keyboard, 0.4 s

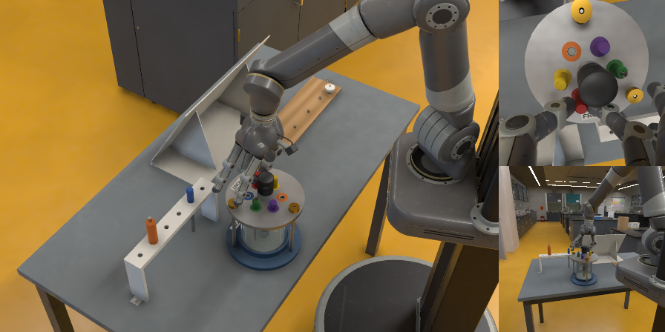R 23 1207 1117, -6 100 -5, -70 -8 -71, 12, tips 0 -20 175, 30 96 176, 0 15 178, -30 108 170. Base. Camera 1431, 0 73 69, 100 0 0

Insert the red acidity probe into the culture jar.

> z5 thumb 0 -13 3 middle 0 18 6
